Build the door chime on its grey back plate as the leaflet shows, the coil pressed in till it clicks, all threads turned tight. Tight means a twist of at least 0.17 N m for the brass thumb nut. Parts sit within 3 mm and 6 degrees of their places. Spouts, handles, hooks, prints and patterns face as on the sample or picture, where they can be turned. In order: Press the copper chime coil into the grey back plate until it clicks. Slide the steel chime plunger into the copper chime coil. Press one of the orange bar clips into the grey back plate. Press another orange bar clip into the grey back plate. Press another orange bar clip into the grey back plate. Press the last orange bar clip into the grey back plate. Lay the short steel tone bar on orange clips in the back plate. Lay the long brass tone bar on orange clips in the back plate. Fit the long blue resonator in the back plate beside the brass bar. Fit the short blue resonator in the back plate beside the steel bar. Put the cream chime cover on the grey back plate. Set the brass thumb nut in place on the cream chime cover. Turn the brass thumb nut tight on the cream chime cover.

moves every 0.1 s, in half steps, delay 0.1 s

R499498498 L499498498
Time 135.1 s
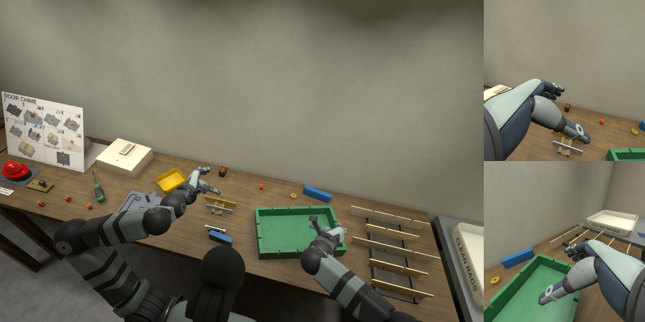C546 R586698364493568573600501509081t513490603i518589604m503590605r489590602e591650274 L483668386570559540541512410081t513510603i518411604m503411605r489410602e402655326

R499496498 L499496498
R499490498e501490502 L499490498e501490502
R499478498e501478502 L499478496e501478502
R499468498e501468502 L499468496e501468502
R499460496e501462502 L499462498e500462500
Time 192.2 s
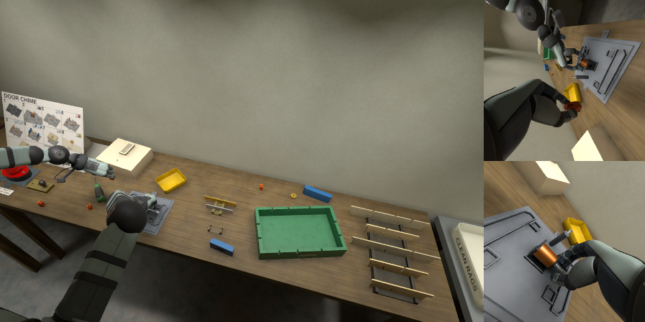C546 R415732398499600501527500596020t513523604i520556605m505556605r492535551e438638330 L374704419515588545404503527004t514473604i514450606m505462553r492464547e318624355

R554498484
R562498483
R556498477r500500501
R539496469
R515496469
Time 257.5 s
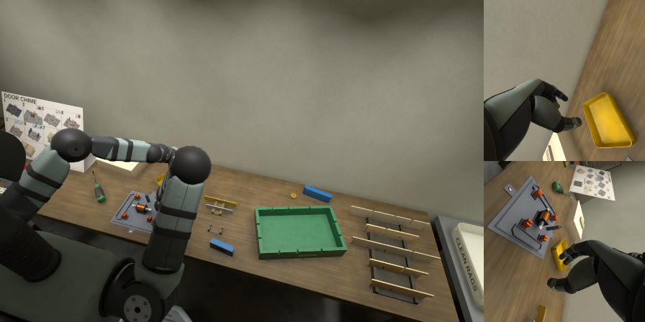C546 R444710393529590532428499569036t513515604i520564605m505563605r492534555e477604344 L435704439473595514457501410025t512487605i513435606m505463562r492466555e393619373

R549500512498536501500t500502500i500495500m500495500
R549500512498536501500t500503500i500495500m500497500
R549498514501538502500t500500499i500499500e493502506
R549498514501538502500t500505499i500497499m500498499e496504507
R549500512498536501500t500501500i500499500m500499500e494506508
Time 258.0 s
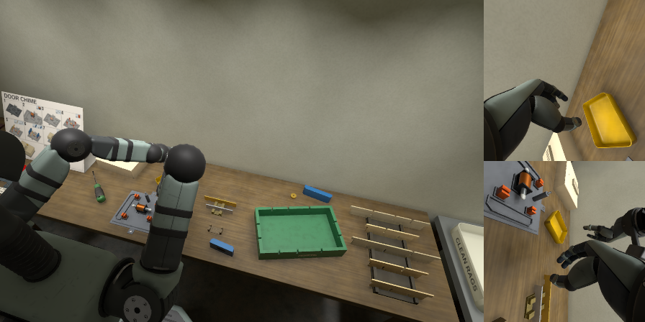C546 R457710396536591520456498590021t513522604i520556605m505555605r492534555e474603344 L435704439473595514457501410025t512487605i513435606m505463562r492466555e393618373

R549500514498536501500t500499500
R549500514499538502500t500503500i500498500m500498500
R549498514501538502500t500500501i500499500m501500500
R549498512500536500500t500502500m500499500
R549500512498536501500i500501500m500501500
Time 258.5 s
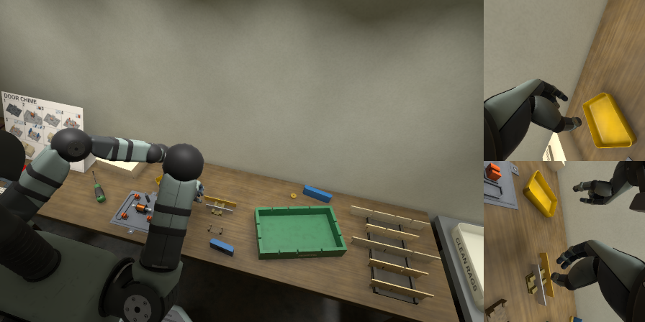C546 R473710400539592504492499600018t513524605i520554605m505554605r492534555e473604346 L435704439473595514457501410025t512487605i513435606m505463562r492466555e393618373

R551504513499538502500
R549512514501536502500
R542530512501530502500
R529544509500522500500t500499500
R515546502500512500500
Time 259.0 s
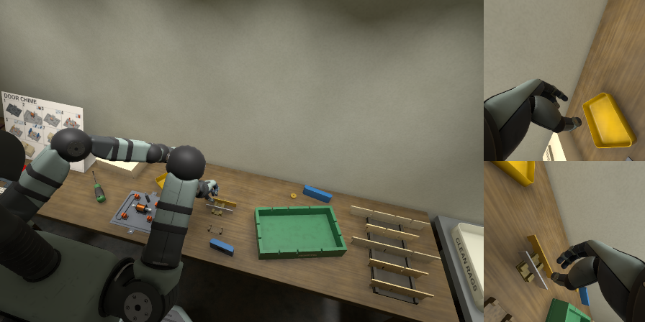C546 R484715403537593493520500598017t513525604i520555605m505555605r492534555e473609350 L435704439473595514457501410025t512487605i513435606m505463562r492466555e393618373

R504538499500506500500
R499520498
hold
hold
R497500497
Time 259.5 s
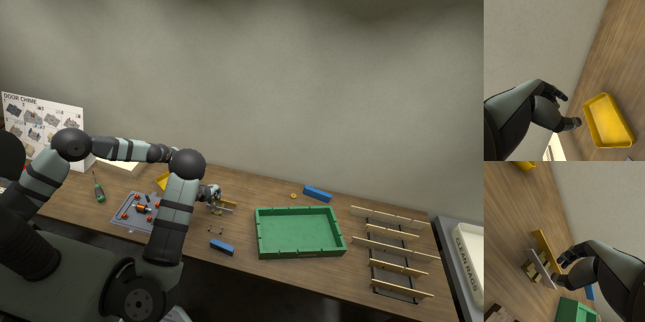C546 R486721403536593491524500597018t513524604i520555605m505555605r492534555e473615354 L435704439473595514457501410025t512487605i513435606m505463562r492466555e393618373

hold
hold
hold
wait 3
R499516498
R499532498t500505499i500498499m500498499
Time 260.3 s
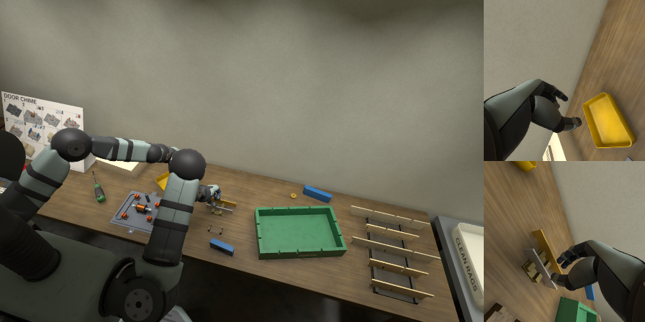C546 R485722403536593491524500597018t513524604i520555605m505555605r492534555e473616354 L435704439473595514457501410025t512487605i513435606m505463562r492466555e393618373

R499536498t500501500i500499500m500499500
R499530498t500502500
R499526496t501506499i500497500m500498500r500500499
R497524497t500501500i500499500m500498500r500500501
Rt500502500i500496500m500496500
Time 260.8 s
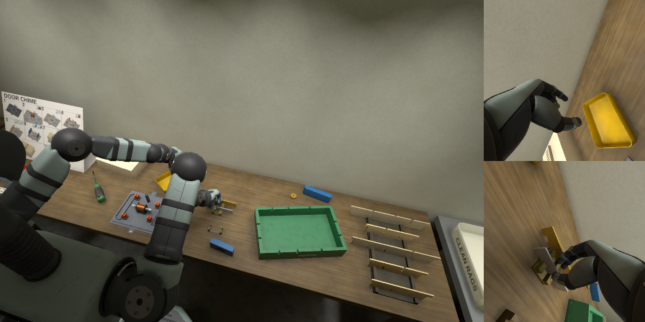C546 R486730403537593491524500597014t513527604i520553605m505553605r492534555e472622358 L435704439473595514457501410025t512487605i513435606m505463562r492466555e393618373

Rt499501501i500497500m500496500r500500501
R499498498i500496501m500496501
Rt500503500i500496500m500496500
Rt500504500i500495500m500496500
Rt500504500i500494500m500495500
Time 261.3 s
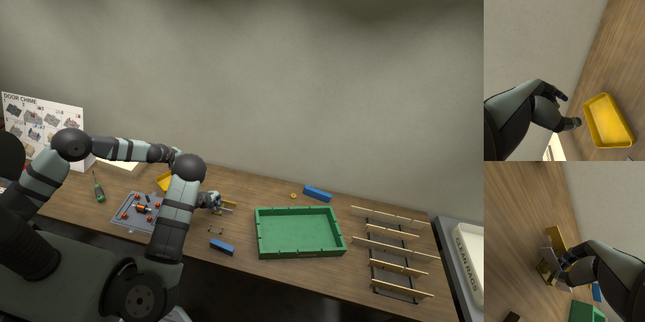C546 R486732403537593491524500597006t512530604i520548606m505548605r492534556e472624358 L435704439473595514457501410025t512487605i513435606m505463562r492466555e393618373

Ri500495500m500495500
R498496499t500501500i500498499m500499500
R497484497t501508497i499496498m500498498r500500499
R499466496t502514494i498494496m500495496r500500497
R499448498t502517493i498492496m499493495
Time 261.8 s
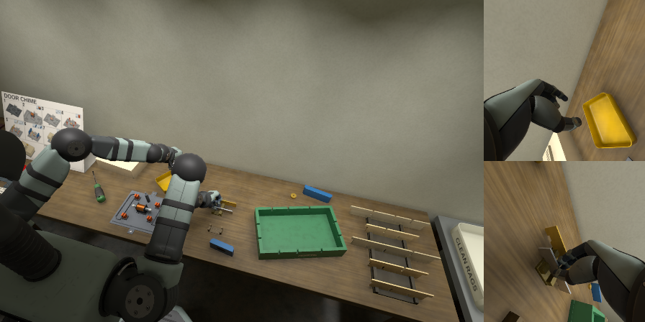C546 R486731403537593491524500597000t513532605i520545606m505545606r492534556e472623358 L435704439473595514457501410025t512487605i513435606m505463562r492466555e393618373

R497436497500498500500t502515494
R487422491500492500500i498492497m499492496r500500498
R475416482500486500500r500500498e505436457
R457440470502476499500r500500498e502448462
R444472459502468499500e497468474
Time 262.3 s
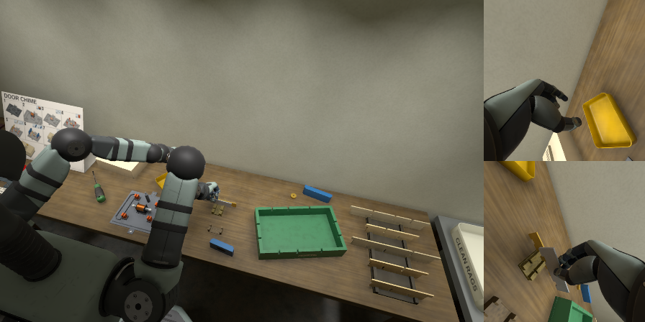C546 R483713402537593493518500598000t513534604i521544605m505545605r492534552e473608349 L435704439473595514457501410025t512487605i513435606m505463562r492466555e393618373

R436490455502464499500t502515494r500500498e496482485
R434496455502462499500e495486489
R434498455502462499500
R437500457502464501500r500501498
R437498459502464501500
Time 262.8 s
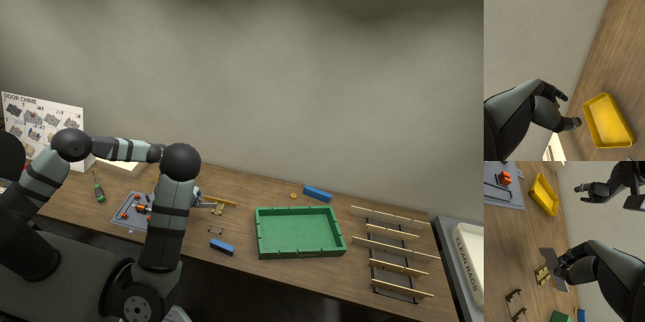C546 R467710391537593507486498599000t513534604i520544605m505545605r492534549e471602344 L435704439473595514457501410025t512487605i513435606m505463562r492466555e393618373

R438498463500464500500
R440498468500462500500
R442498476502462501500r500501499
R444500484502464501500
R446500490501464502500
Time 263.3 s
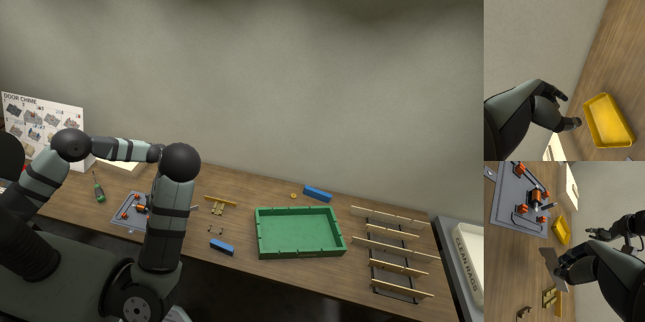C546 R451710383532593521453496588000t513534604i520544605m505545605r492535548e472601343 L435704439473595514457501410025t512487605i513435606m505463562r492466555e393618373

R448498497501462502500
R450496505502462501500
R451498509502464501500
R452498515502464501500
R453498519501462502500
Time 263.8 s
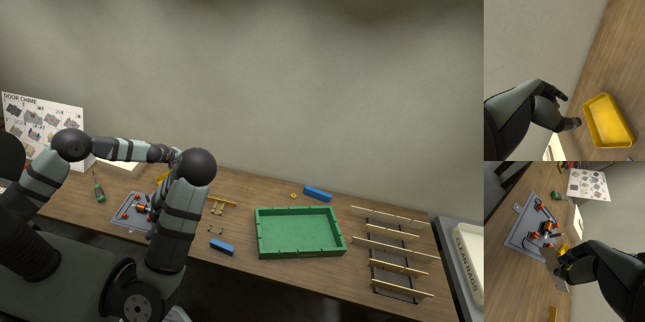C546 R437710384522593531427495568000t513534604i520544605m505545605r492536547e481605344 L435704439473595514457501410025t512487605i513435606m505463562r492466555e393618373

R454498522501462502500
R455500524502462501500
R457504524502462501500
R458516521502466501500
R461530518502470501500e500550531
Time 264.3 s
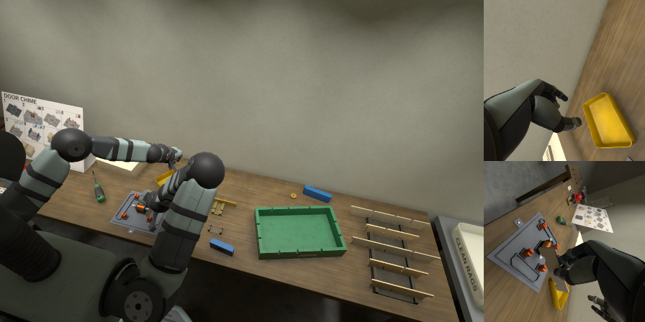C546 R425711390509593537408494538000t513534604i520544605m505545605r492536547e485612348 L435704439473595514457501410025t512487605i513435606m505463562r492466555e393618373

R472542512501478502500e500554531
R483546507501486502500
R492544502
R496538499
R497520497
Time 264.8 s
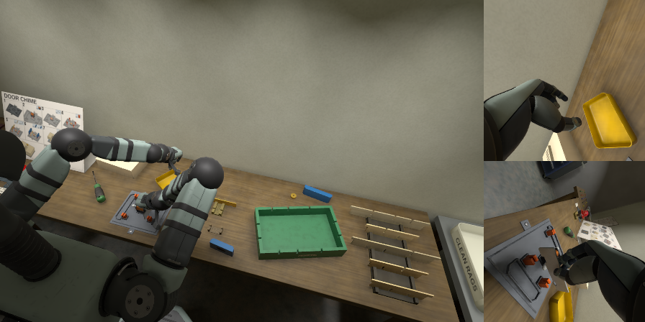C546 R419722394501592538403492521000t513534604i520544605m505544605r492536547e483624355 L435704439473595514457501410025t512487605i513435606m505463562r492466555e393618373

R499506496
R499498498
hold
hold
R498498499507502496500
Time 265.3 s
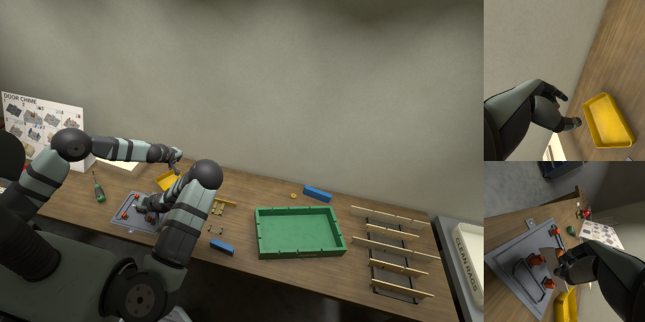C546 R419724394501592539403492522000t513534604i520544605m505545605r492536547e483626356 L435704439473595514457501410025t512487605i513435606m505463562r492466555e393618373

R495498497515504494500
R495500497517504493500
R495502497513502494500
hold
hold
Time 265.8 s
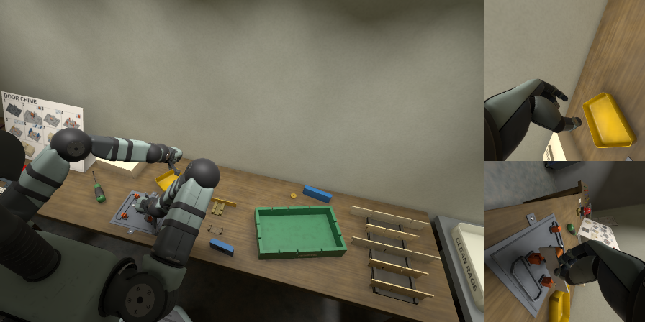C546 R418725394506587548403494523000t513534604i520544605m505545605r492536547e481627357 L435704439473595514457501410025t512487605i513435606m505463562r492466555e393618373

R499500498
hold
R499498498502502499500
hold
R498498499500500500500
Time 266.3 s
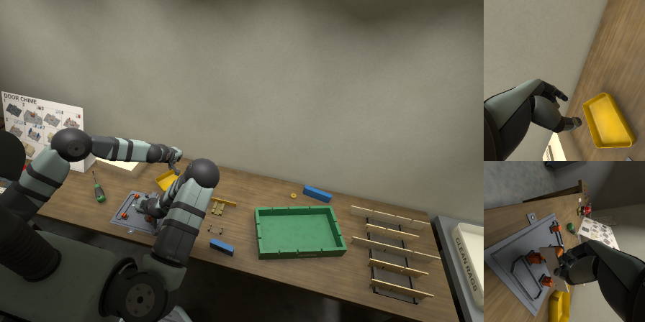C546 R418725394507587549403494524000t513534604i520544605m505545605r492536547e481627357 L435704439473595514457501410025t512487605i513435606m505463562r492466555e393618373

hold
hold
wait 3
R499508496
R499516496
R499516496
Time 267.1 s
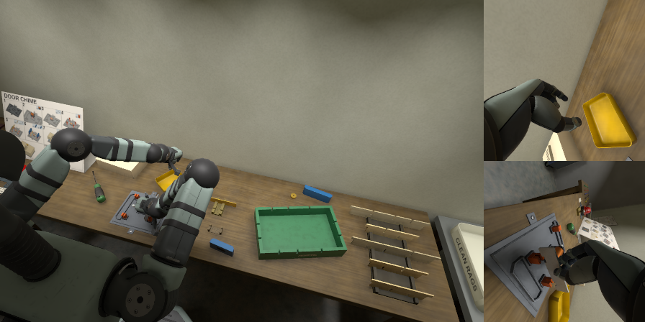C546 R418725394507587548403494523000t513534604i520544605m505545605r492536547e481627357 L435704439473595514457501410025t512487605i513435606m505463562r492466555e393618373

R498512499
R499508498
R499504498
Rt503515494i497492497m499491495r500501500
hold
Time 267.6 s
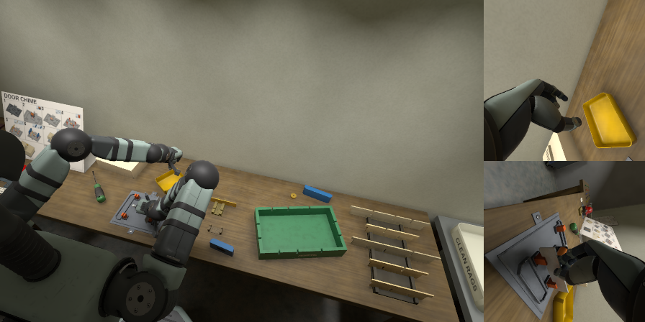C546 R418728394507587549403494523000t512534604i520544605m505545605r492536547e480630358 L435704439473595514457501410025t512487605i513435606m505463562r492466555e393618373

hold
R499506498t504520491i498489495m500488493
R499510498t505522490i498488495
R499514498
R499514498m502488493
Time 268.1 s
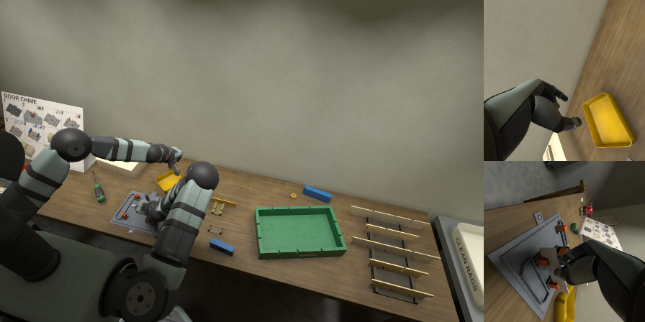C546 R418730394507587548403494523000t512534604i520543605m502544604r492537547e480631359 L435704439473595514457501410025t512487605i513435606m505463562r492466555e393618373

R500516500
R499516498
R499516496
hold
Rt504523489m501490495
hold
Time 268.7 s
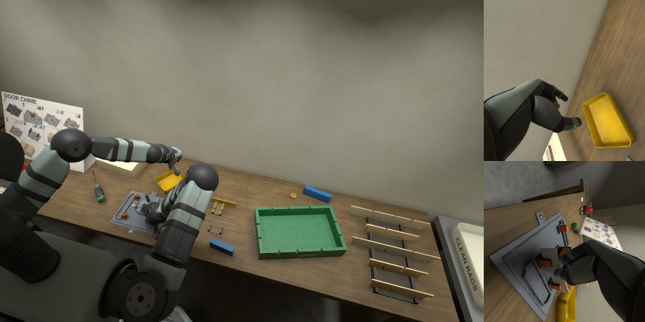C546 R418731394506587549403494524000t511533604i520543605m503543604r492537547e480633359 L435704438473595514457501410025t512487605i513435606m505463562r492466555e393619373

hold
R499510496t502512495i498494497m499495497
R499504496t500499500i500499500m499499500
Ri500501500m499500500
R499504498t500499500m500501500
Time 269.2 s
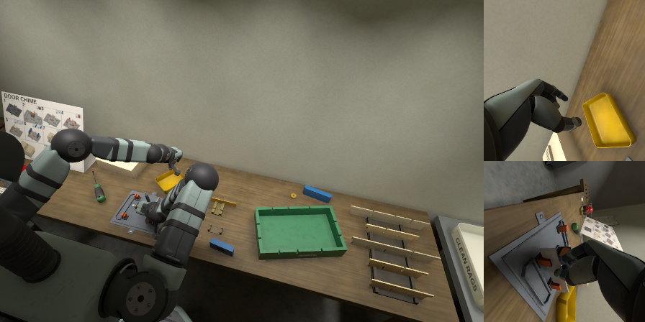C546 R418731394507587549403494524000t511533604i520543605m504544605r492537547e480632359 L435704439473595514457501410025t512487605i513435606m505463562r492466555e393619373

Ri500501500
Rt501499500i500501500m499501500
Rt501497500i500504500m499504500
R498498499t501496500i500504499m499504499
R498488499t500498500
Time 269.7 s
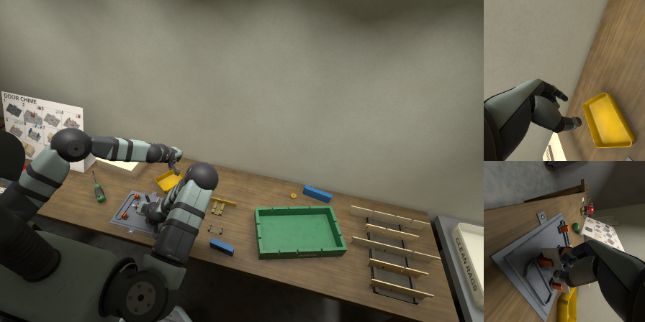C546 R418731394507587548403495523004t511530604i520546605m504547605r492537547e480632359 L435704439473595514457501410025t512487605i513435606m505463562r492466555e393618373

R498476499i500503500m501502500r500498503
R498468499t501500501r500499504
R499468496r500499504
R499480498m501501501r500499505
Rt501500500r500499504
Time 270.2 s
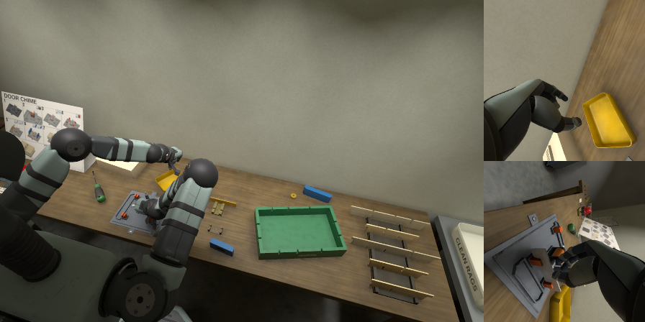C546 R418725394507587549403494523009t512528605i520550605m504550605r492535551e480627357 L435704439473595514457501410025t512487605i513435606m505463562r492466555e393618373

Rr500499504
hold
hold
hold
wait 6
R501470498500502500500t500497500i500504500m500503500e510480489 L483500513
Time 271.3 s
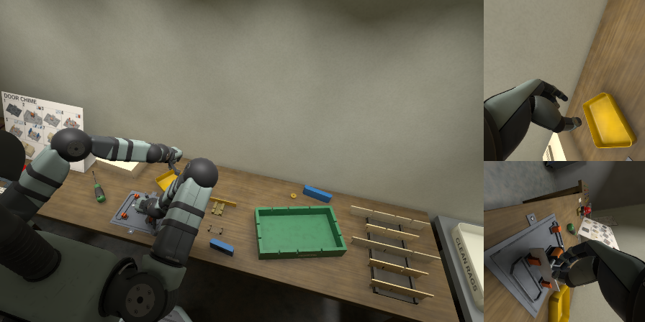C546 R418725394507587548403494523010t513528605i520550605m505551605r492534555e480626357 L435704439473595514457501410025t512487605i513435606m505463562r492466555e393618373

R506442500500506500500t500496500i500505500m500504500 L468500527
R522432506498516501500 L466498530500500500500
R536442509496526501500 L473498522
R547460514498534501500 L485498512
R552482515498536499500
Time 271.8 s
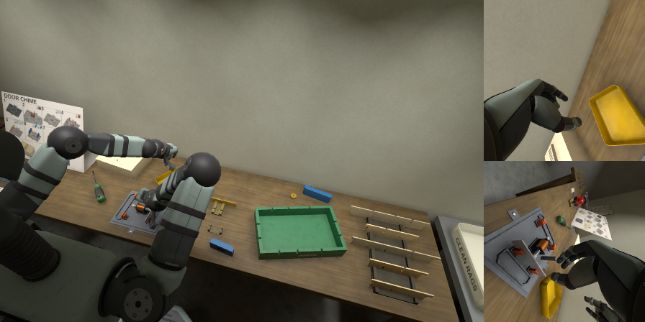C546 R424711396513588546407494537018t512525605i520555605m505555605r492534555e482615351 L429704445473595513457500410025t512487605i513435606m505463562r492466555e390619375

R554494517496536499500
R552498515496536501500
R552498517498538501500
R552498515498538501500
R552500515498536501500
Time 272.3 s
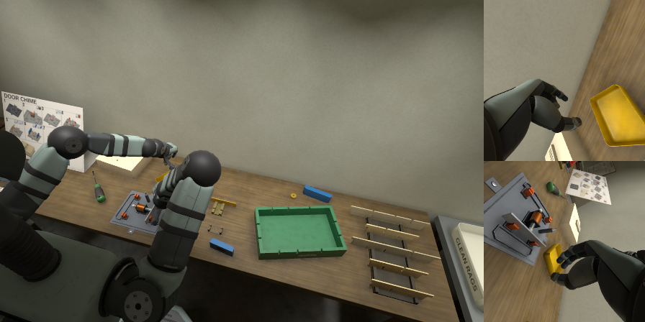C546 R439710400526589537425495566018t512524604i520555605m505555605r492534555e482610348 L429704445473595513457500410025t512487605i513435606m505463562r492466555e389619376

R552500515496536499500
R552500517496536499500
R552498517498538501500
R552498517499538502500
R552498517498536501500e501508504
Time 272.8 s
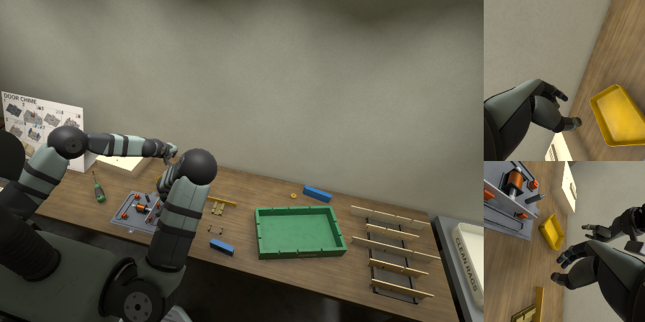C546 R453710404536590524452496588018t512524605i520555605m505555605r492534555e480609348 L429704445473595513457500410025t512487605i513435606m505463562r492466555e389619375

R554500515496536501500
R554500517497538503500
R554498517499538502500
R552498517498536501500
R552498517498536501500
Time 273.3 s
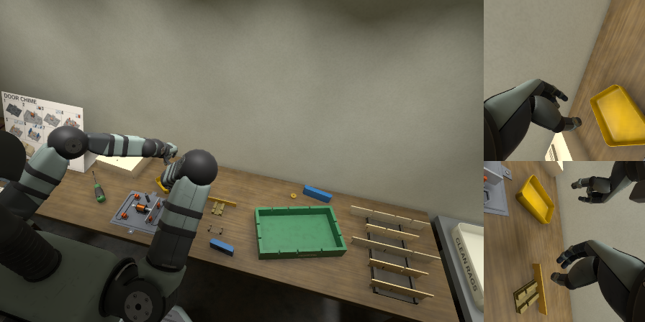C546 R468710409539592509484498599018t512524605i520555605m505555605r492534555e480610348 L429704445473595513457500410025t512487605i513435606m505463562r492466555e389619375

R554500517499536502500
R554506517499536502500
R552514515499536502500
R540530512498528501500
R529542509498520501500
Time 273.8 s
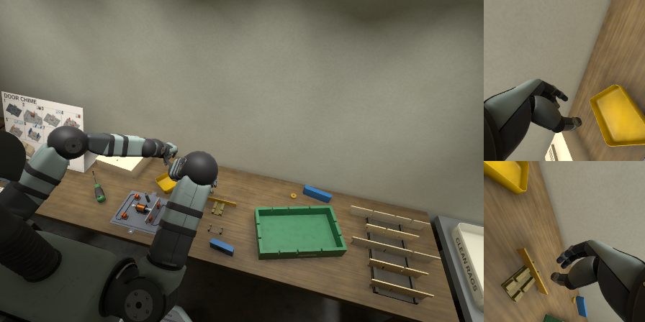C546 R483712413537593494517499599018t512524605i520555605m505555605r492534555e480614351 L429704445473595514457500410025t512487605i513435606m505463562r492466555e389619375

R516544504500512500500
R506538500
R499522498
hold
hold
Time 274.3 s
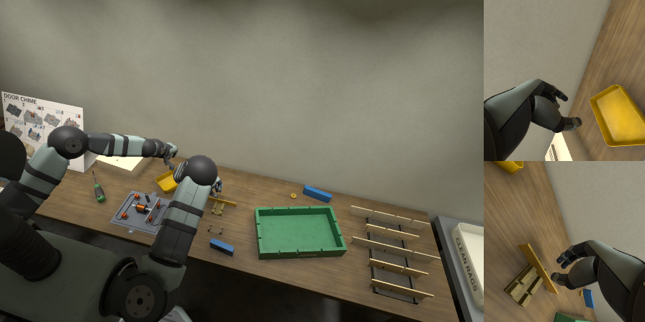C546 R486722414537593491524500597018t512524605i520555605m505555605r492534555e479623356 L429704445473595513457500410025t512487605i513435606m505463562r492466555e389619375

hold
R499498498
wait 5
R499516496t500502500m500499500
R500534494500502500500t500501500i500499500
R500538492
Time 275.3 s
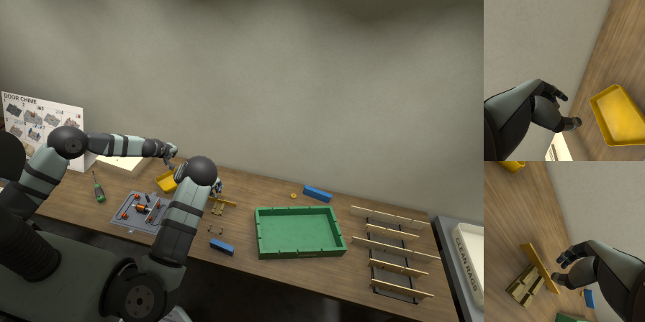C546 R486724414537593491524500597017t513525605i520555605m505554605r492534555e479623356 L429704445473595514457500410025t512487605i513435606m505463562r492466555e389619375

R498532494t500502500m500498500
R497528497t500505500i500496500m500495500
R498524499i500496500m500495500
R499512498t500505500i500496500m500495500
Rt500505500i500495500m500495500
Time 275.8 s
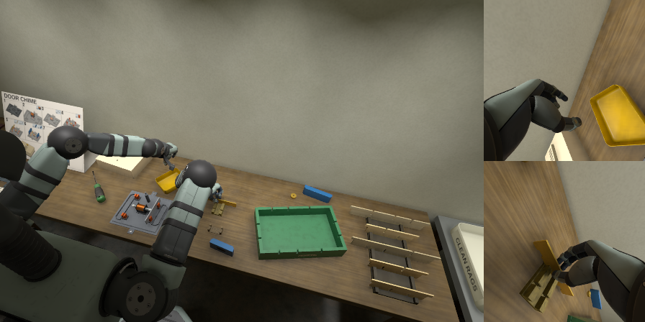C546 R486732413537593491525500597008t513529605i520551605m505550605r492534555e479630359 L429704445473595513457500410025t512487605i513435606m505463562r492466555e389619375

Rt500505500i500495500m500495500
Rt500505500i500495500m500494500
Rt500501500i500495500m500499500
Rt500503499i499498500m500498499
Rt501509497i499497499m500495497r500500499
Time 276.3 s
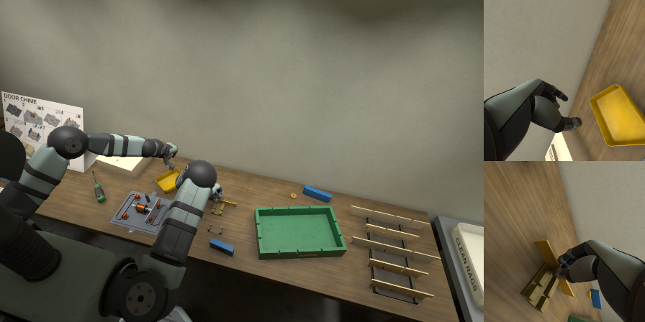C546 R486732413537593491525500597001t513532605i521546606m505546606r492534555e479630359 L429704445473595513457500410025t512487605i513435606m505463562r492466555e389619375

R497498497t502516494i498495497m499492496r500500497
R497482497t502519492i498493496m499491495
R498464499e512482491
R499446498i498492497m499490495r500500498e510466485
R497432497r500500498e505454480
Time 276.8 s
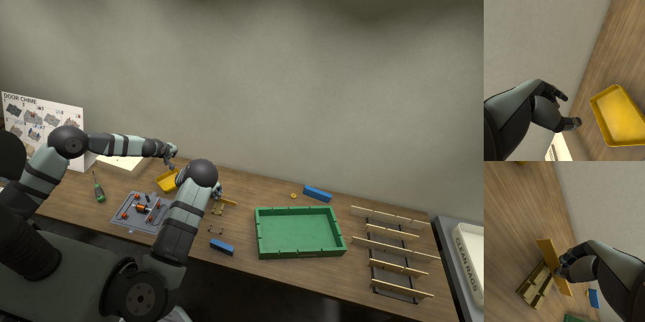C546 R486728413536593491525500597000t513535604i520546605m505545606r492534553e480628358 L429704445473595513457500410025t512487605i513435606m505463562r492466555e389619375

R485418490500494500500i498491497r500500498
R466414480500486500500
R440440462502476499500r500500498
R420472449502466499500
R413492444502462499500
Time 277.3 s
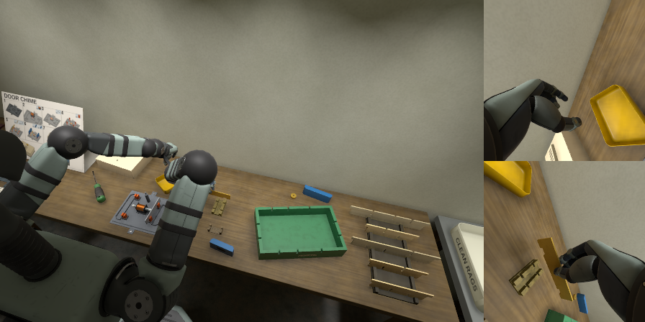C546 R477710407537593497512499599000t513535604i520546606m503545606r492534550e480613350 L429704445473595513457500410025t512487605i513435606m505463562r492466555e389619375

R411498445502462499500t501516493r500501498
R410500443500462500500
R408498444501462502500e477492500
R411498445502462501500e476496502
R414498448502462501500m501491495r499501499e470498504
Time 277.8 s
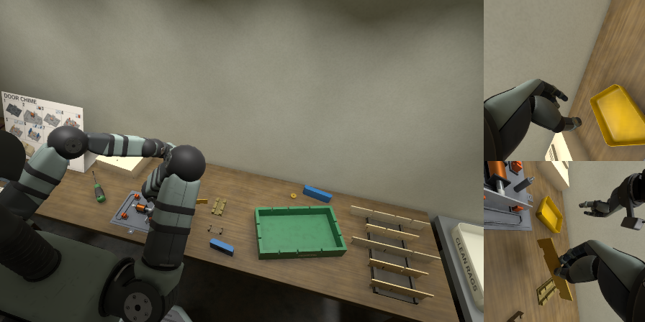C546 R454710394536593511477497597000t512535604i519546605m503544606r492535548e473607348 L428704445473595513457500410025t512487605i513435606m505463562r492466555e389619375

R416498456502462499500e472500505
R419500466500462500500e479504508
R422500479501464502500
R425498491502464501500
R428498501502462501500
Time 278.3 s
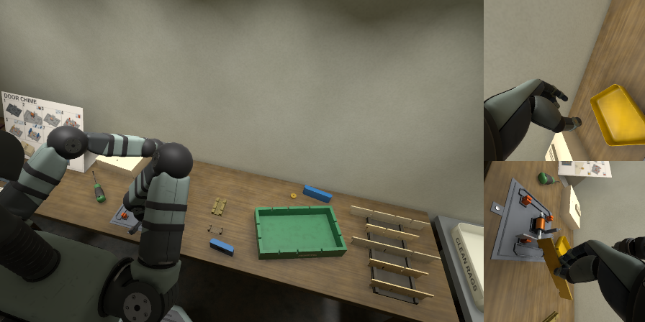C546 R432710386529593524445496583000t512535604i519546605m505544606r491536547e466607350 L428704445473595513457500410025t512487605i513435606m505463562r492466555e389619375

R430498508501462502500
R432498516501462504500
R434496524503462503500
R437496527502462501500
R435498528502462501500
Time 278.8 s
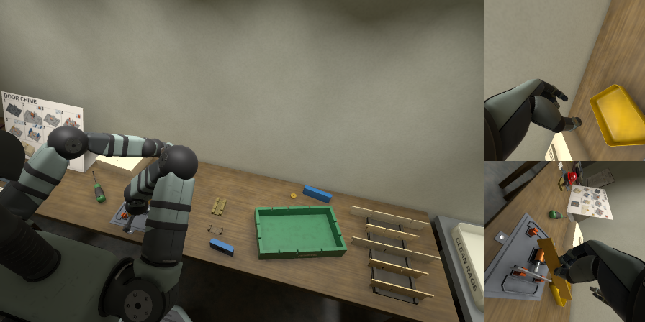C546 R413710391518593533420494559000t512535604i519546605m505544606r491536547e468611352 L429704445473595513457500410025t512487605i513435606m505463562r492466555e389619375

R435502528501460502500
R437506527501462502500e497540521
R443516526502466501500
R451530519502472501500
R466540513502480501500
